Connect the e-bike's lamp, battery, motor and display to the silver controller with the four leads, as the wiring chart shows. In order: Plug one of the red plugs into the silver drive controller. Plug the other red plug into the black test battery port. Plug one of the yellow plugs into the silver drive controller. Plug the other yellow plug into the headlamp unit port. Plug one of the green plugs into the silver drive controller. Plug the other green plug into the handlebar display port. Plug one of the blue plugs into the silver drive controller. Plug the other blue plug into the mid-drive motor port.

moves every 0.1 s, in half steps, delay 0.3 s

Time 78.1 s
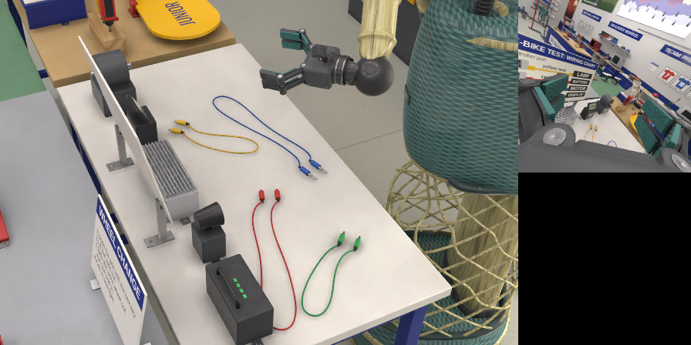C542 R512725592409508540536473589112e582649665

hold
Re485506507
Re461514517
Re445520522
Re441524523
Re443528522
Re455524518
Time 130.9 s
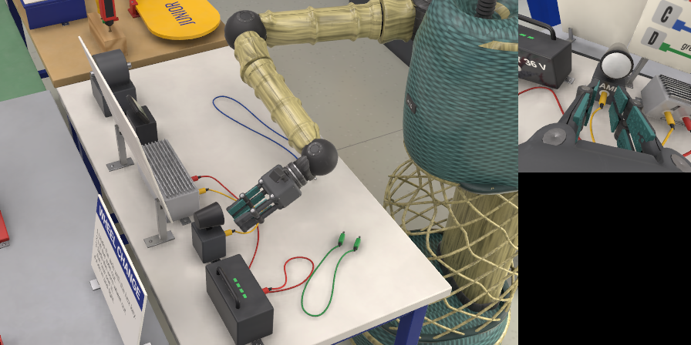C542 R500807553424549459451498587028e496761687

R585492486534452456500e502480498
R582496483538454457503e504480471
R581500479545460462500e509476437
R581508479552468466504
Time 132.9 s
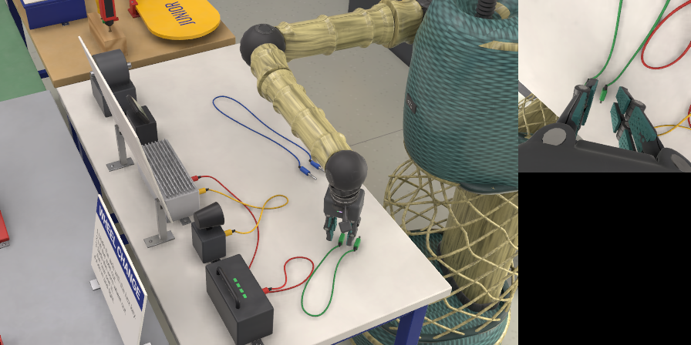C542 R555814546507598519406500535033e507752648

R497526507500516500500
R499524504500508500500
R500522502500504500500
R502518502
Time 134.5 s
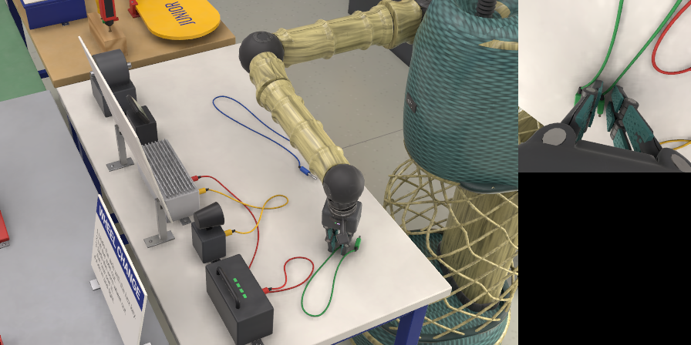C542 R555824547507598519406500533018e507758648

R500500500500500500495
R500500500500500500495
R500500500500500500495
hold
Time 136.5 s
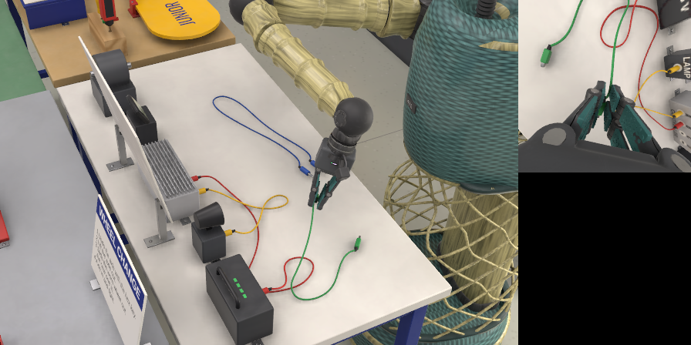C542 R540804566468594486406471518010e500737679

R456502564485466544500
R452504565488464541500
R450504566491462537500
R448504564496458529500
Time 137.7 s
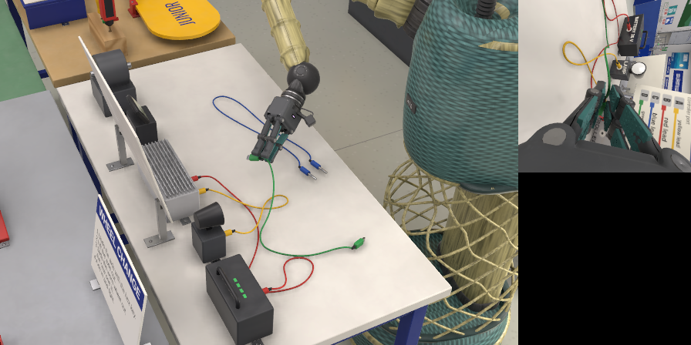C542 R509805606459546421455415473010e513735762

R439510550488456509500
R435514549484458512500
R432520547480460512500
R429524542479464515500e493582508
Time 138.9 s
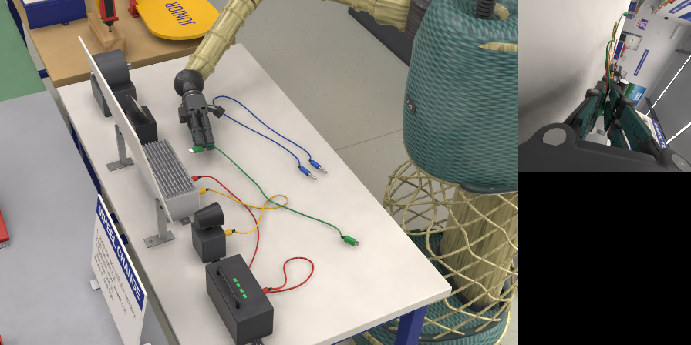C542 R469819629525514404504401486010e519763776

hold
hold
hold
hold
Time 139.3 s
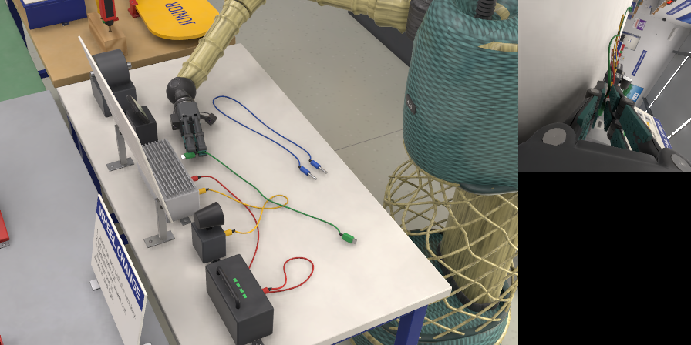C542 R464822627524513404505401488010e516766772

hold
R498498498498500500500
R493496495494500499500
R492494493493500497500
R492496493493500497500
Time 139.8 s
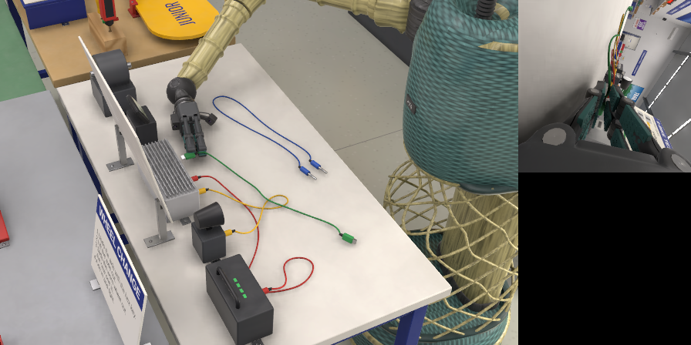C542 R464822627524513404505401488010e516766772

R491494496491500498500
R491494496491500498500
R491496494493500497500
R492496493493500497500
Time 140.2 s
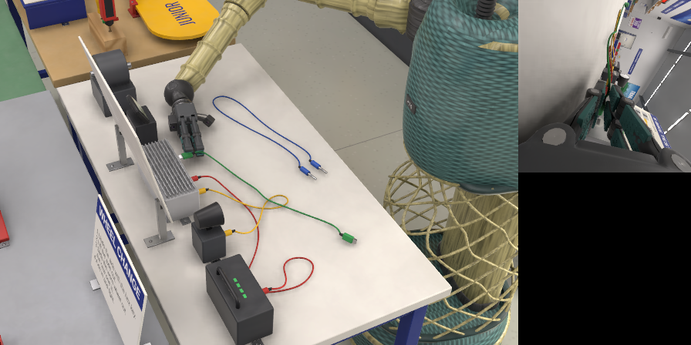C542 R463821626524508403503400493010e516769771

R492496493
R493498495
R493500495
R493500495
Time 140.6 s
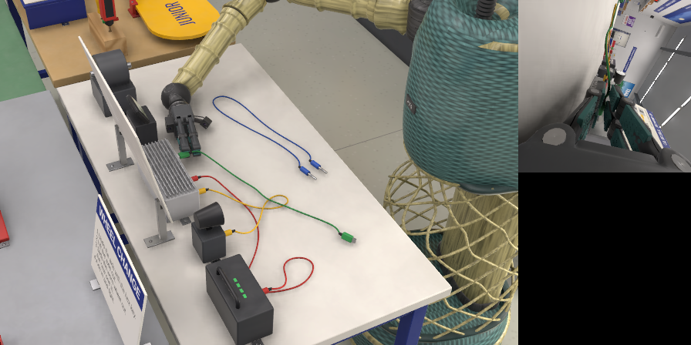C542 R461820625525502403501400498010e515772769

R493498495
R493498497
R491498496
R491498494
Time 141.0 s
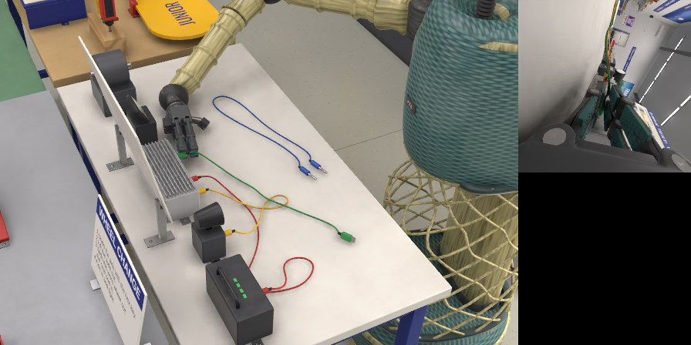C542 R459820624525502403501400498010e514772768

R488498492
R486498491
R484498491
R486498491
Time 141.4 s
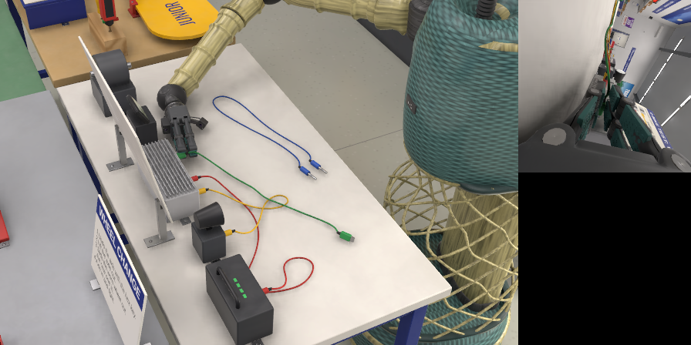C542 R458820624526502403501400498010e513772767

R486498493
hold
hold
R491498494
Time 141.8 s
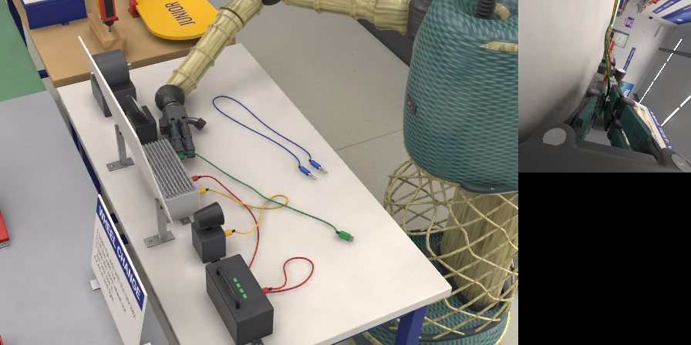C542 R457820624526502403501400498010e513772765

R495498497e506508507
R500498498
R502498500
R504498499
hold
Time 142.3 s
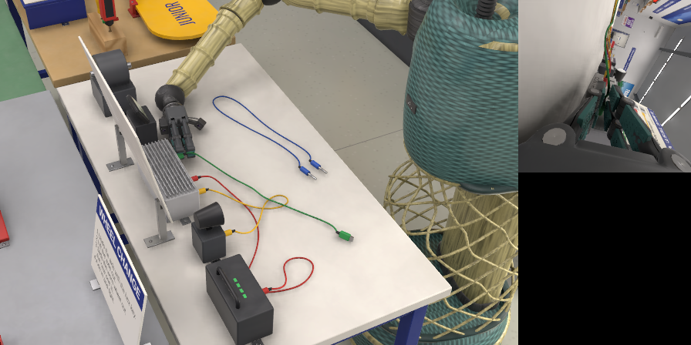C542 R457820624525503403501400498010e513773766

hold
R502498500500500500512
hold
R500500498
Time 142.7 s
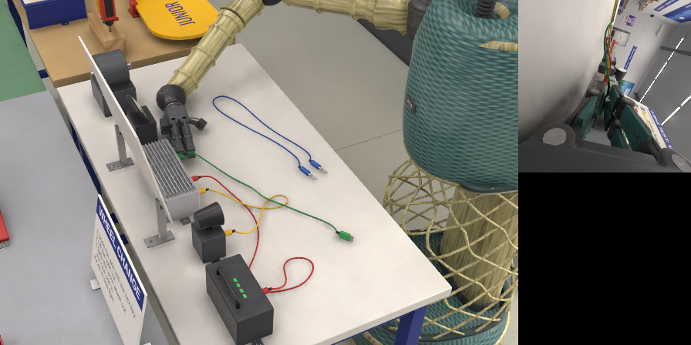C542 R457820624524503403501400498010e513773767

R500500498
hold
hold
hold
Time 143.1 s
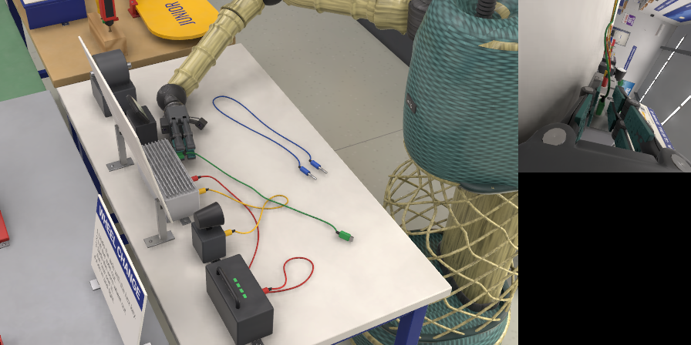C542 R457820624524503403501400498022e513773767

hold
R502500498
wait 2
R500500498
hold
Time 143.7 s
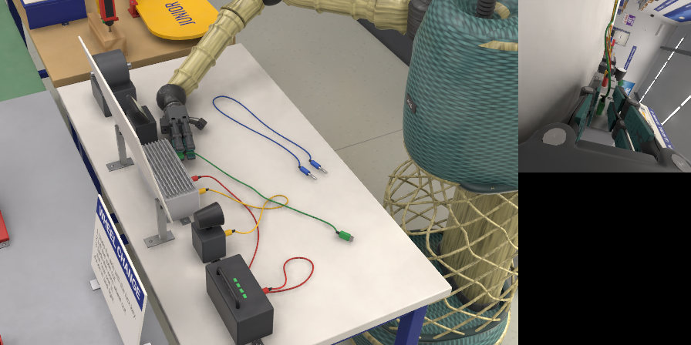C542 R457820624524502403501400498022e513773767

R500500500
R502498508
R503494522
R510482549
R522468567502500500500
R540448555509500496500
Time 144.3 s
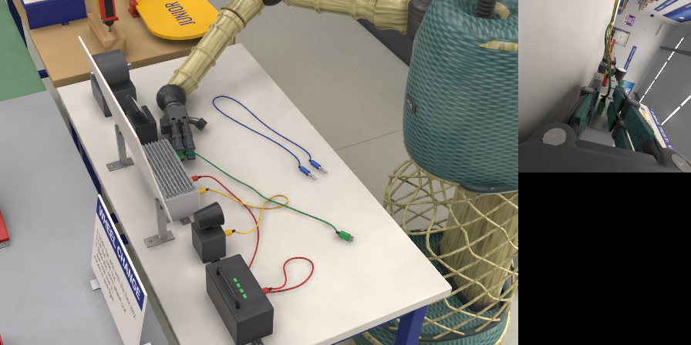C542 R457820624524503403501400498022e514773767

R559434526515502493500
R573442487521504492500
R582460460525508491503
R580474444527510490503
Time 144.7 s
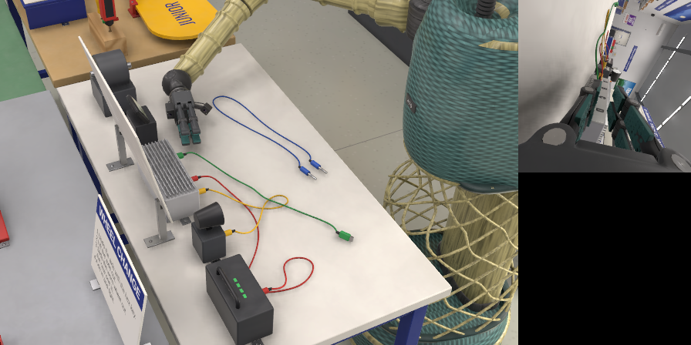C542 R463812636523506403499400494022e522763781

R577482439527512492506
R576488435529512492500
R576492435530512489508
R576492433530512488500
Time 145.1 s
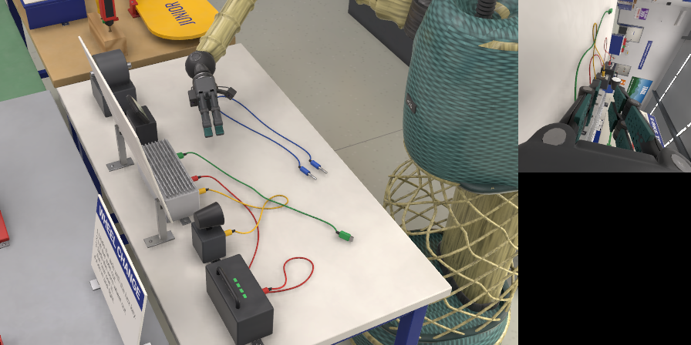C542 R478804630519520404492403479025e524752783

R575494431530512488510
R575496429531510483500
R576498427532508477500
R576500423530504469500
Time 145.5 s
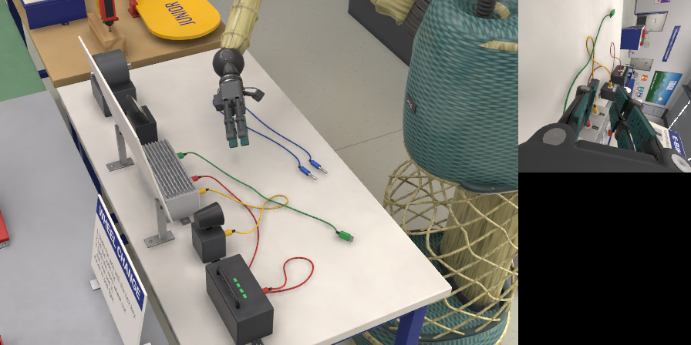C542 R495802616512538408482410460033e521731774

R575500421529498461500
R571502422525494456500
R571504422523490452500
R572508424520488449500
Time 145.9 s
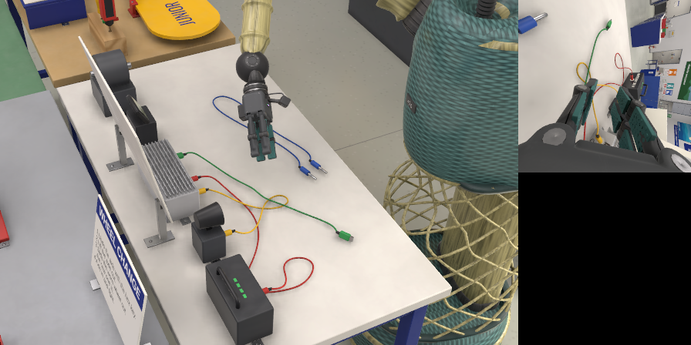C542 R513802599517557420463428441035e518698739

R570512424518486449500
R570516424516484452500e470532386
R569518422513484454500e467550394
R568520426510486461500
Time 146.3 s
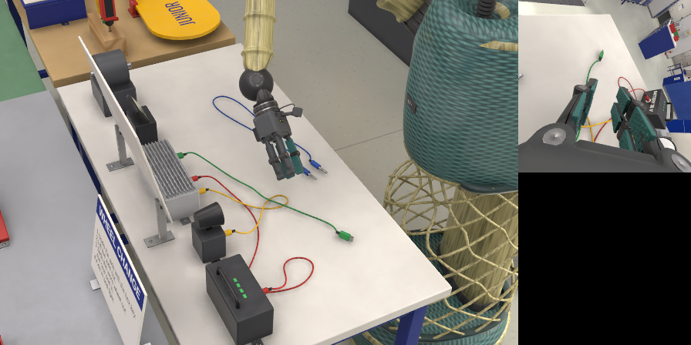C542 R527803584540560431448453429035e516691717

R566522433508490470500
R556522445504494479500
R541522461503496487500
R522516479
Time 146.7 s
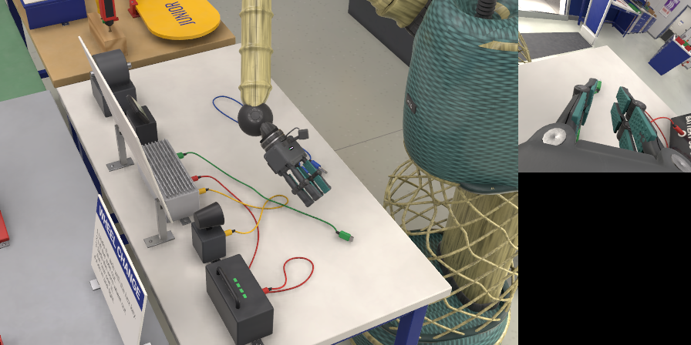C542 R542807568566550443446480419035e511699693

R510508490
hold
hold
R500502500
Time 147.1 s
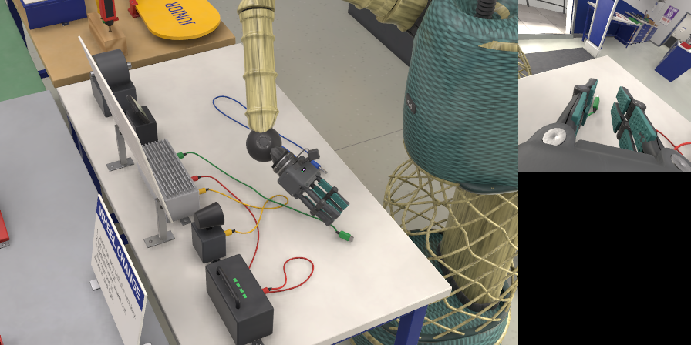C542 R551811559573544448447489416035e509706681

hold
hold
hold
R500500502
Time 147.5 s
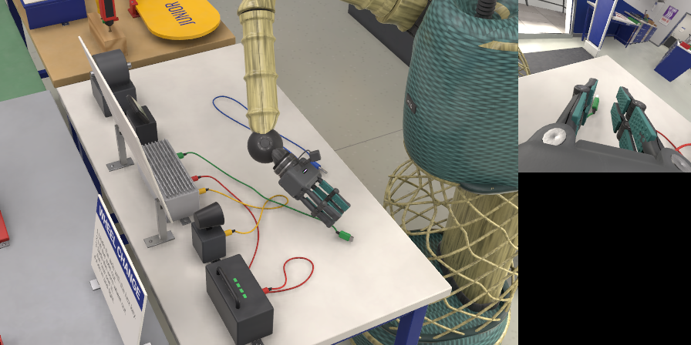C542 R552812559573544447447488416035e509707681

hold
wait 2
R501508496505500495500
R505520493512500491500
R510530490514502491500
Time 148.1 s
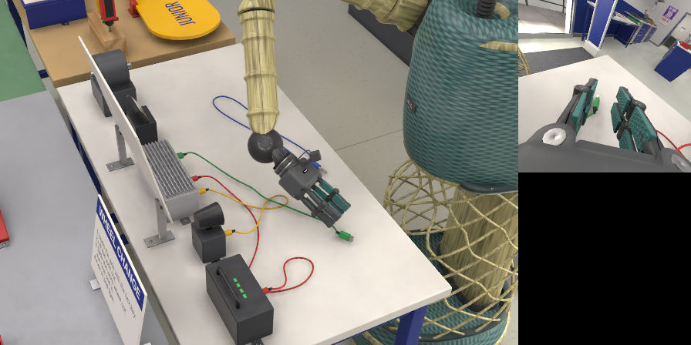C542 R552812559573544447447488416035e509707681

R512532487511502492500
R511530492507500494500
R507524494
R507518494
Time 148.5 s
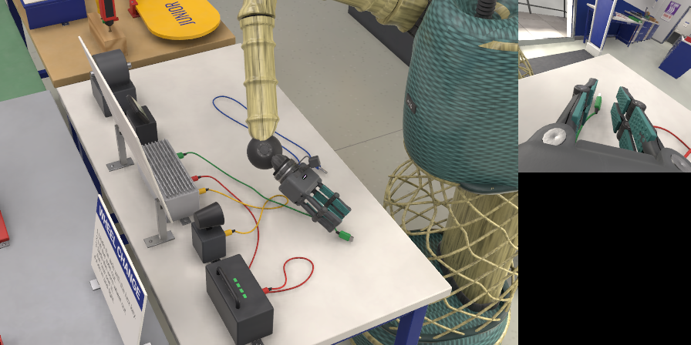C542 R553816558575544450446496416035e509708676

R507512496
hold
hold
R500500500500500500488
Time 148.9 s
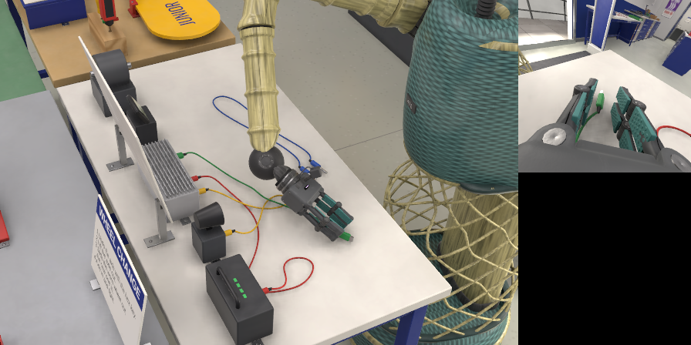C542 R555821556576544451446500416035e509712672

hold
hold
R502500498
R502500498500500500493
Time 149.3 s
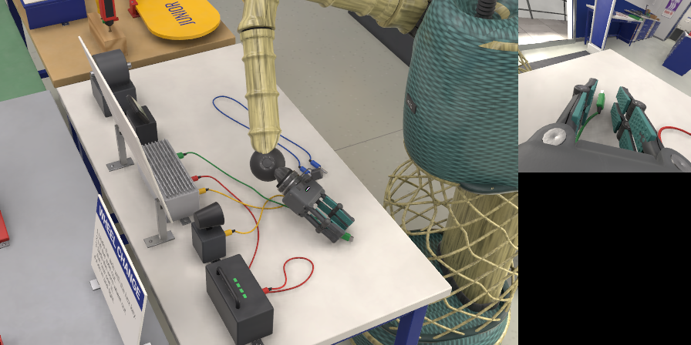C542 R555822556576544451446500416026e508713672

hold
R500500500500502500484
hold
R500500502500500500500
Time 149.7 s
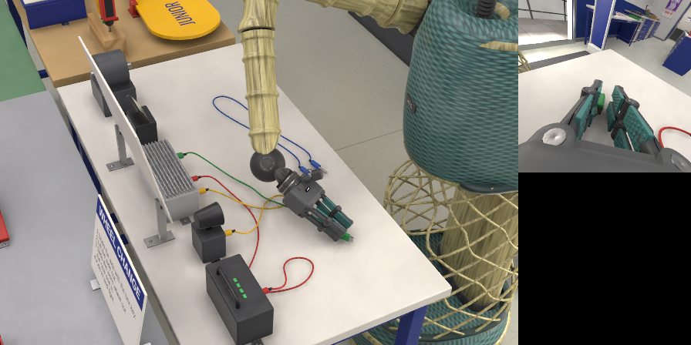C542 R555822556576544451446500416016e508713671

hold
hold
hold
R500490500
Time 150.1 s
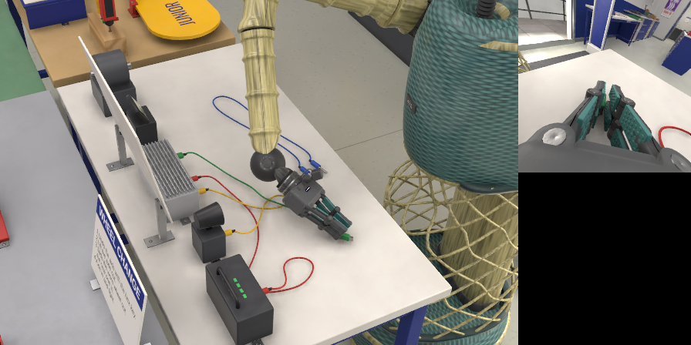C542 R555822556576544451445500416010e508713672

R498476502500500502500
R492450512503502505500
R483432524504506509500
R463432547506512517500
R447446570507516523500
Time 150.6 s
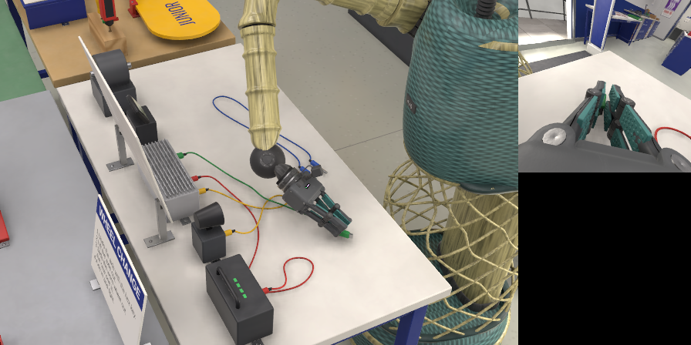C542 R555818557575545451445500416010e509711672

R440460582506520527500
R437472587506524529500
R435482587505528534500
R435486587506530538500
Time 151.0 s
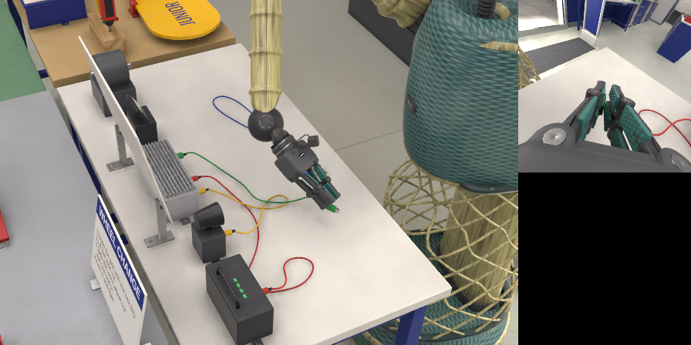C542 R546806568563556446437495422010e517692684

R435490589504534540500
R435492589503536542500
R433496590503540542500
R431498588503542544500
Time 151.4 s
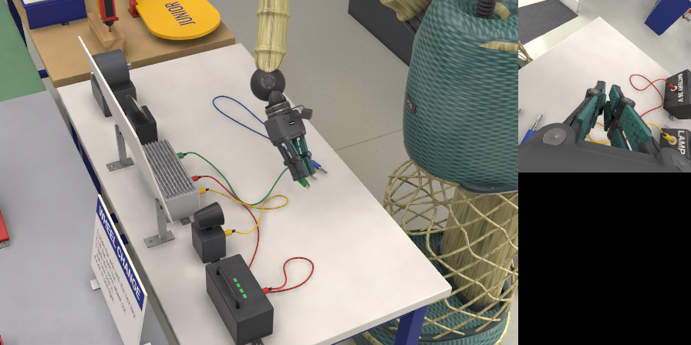C542 R531802587534570437425479437010e527676703

R429502589506544546500
R429504589506544548500
R426508587508544549500e502512538
R422510586510546549500e492512510
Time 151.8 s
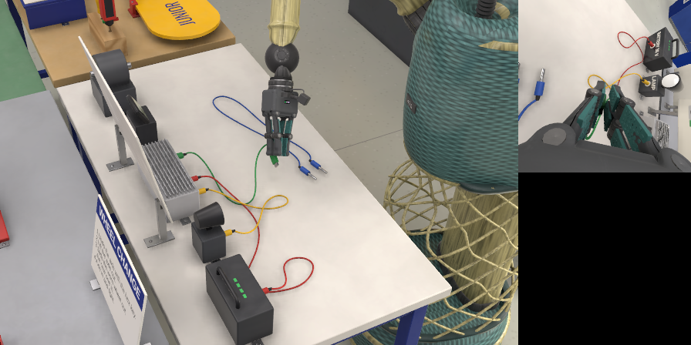C542 R516801606491575434420455460010e535670724

R421510582512546549500
R419512582513546550500
R417516581513544550500
R415520579512540549500
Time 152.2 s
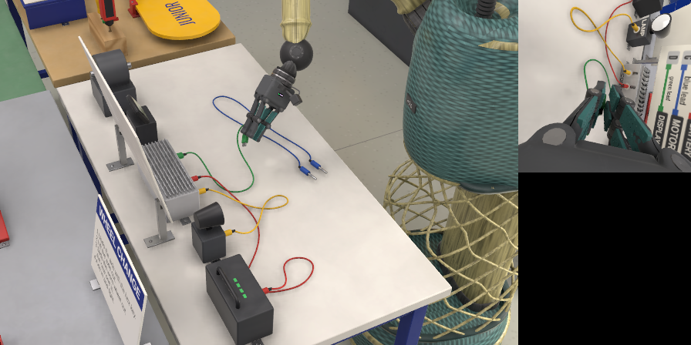C542 R498802627442565451434427483010e535674734

R414522575510536547500
R411524574507532543500
R408528568506528540500e444566457
R406534559504524536500
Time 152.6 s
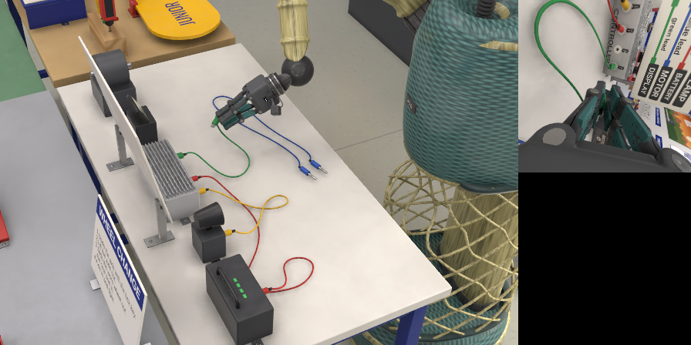C542 R482805642415545473455411491010e528679728

R410542537503518532500
R416548518501512526500
R433544500501506516500
R450536488
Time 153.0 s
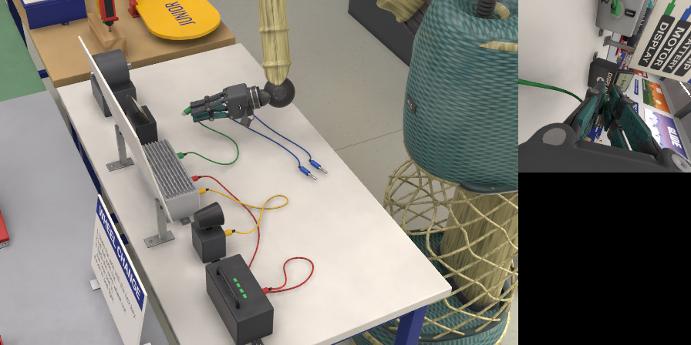C542 R462811655402520492480402495010e517692721

R470522486500502502500
R486514491
hold
hold
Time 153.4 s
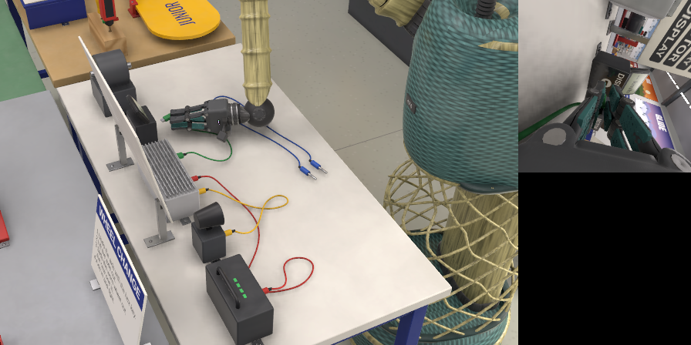C542 R448820655401510496490401495010e508707714

hold
hold
hold
R500500498
hold
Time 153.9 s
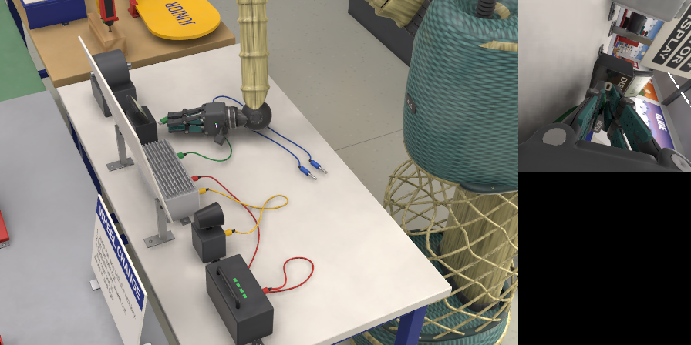C542 R448820655401510496490401495010e507708714

R502500498
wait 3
R497498496498502502500
R492498493499506504500
R492498491499508504500
R492496491497508505500
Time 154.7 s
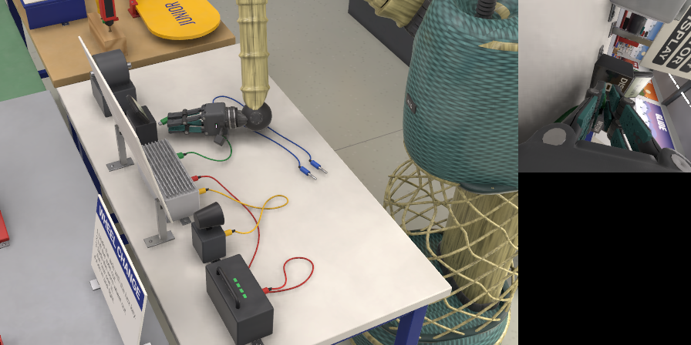C542 R448820654401510496490401495010e507708713

R492496493497508505500
R492496493499506504500
R492498493500504502500
R491498494500502502500
